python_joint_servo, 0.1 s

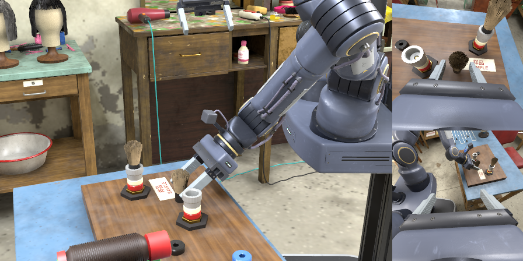R joints -14 19 -1 98 33 73 80, 396 -16 332, -20 75 -63, 97 23 -4, 110. L joints 61 43 39 133 17 -54 126, 453 364 64, 73 27 -63, 34 -94 0, 58. Torso joints 524. Base. Camera 407 1296 587, 1 -92 -39, -100 -1 0
right.servo_j([-0.237, 0.330, -0.023, 1.703, 0.584, 1.274, 1.390])
right.gripper.move(0.110)
left.servo_j([1.064, 0.751, 0.672, 2.323, 0.297, -0.937, 2.206])
left.gripper.move(0.058)
torso.move(0.524)
base.move(0.000, 0.000, 0.000)

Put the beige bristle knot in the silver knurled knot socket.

left.servo_j([1.064, 0.750, 0.673, 2.323, 0.297, -0.936, 2.206])
left.gripper.move(0.018)
